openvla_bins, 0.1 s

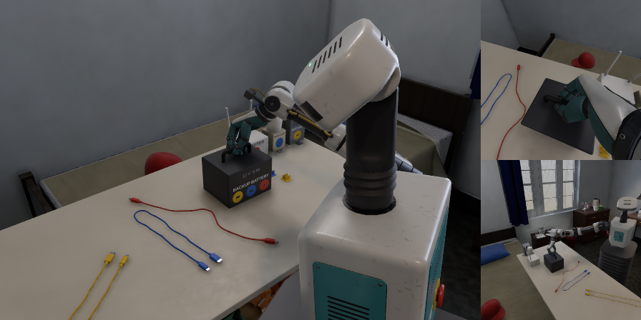R -17 -26 1269, -30 95 8, -63 -26 73, 0, tips 17 43 122, 21 57 125, 6 47 123, -13 49 122, -27 51 109. Base. Camera 767, -1 -86 -51

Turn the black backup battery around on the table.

128 127 128 128 129 128 0 128 128 128 128 128 128 128 128 128 128 128 128 128 128 128 128 128 128
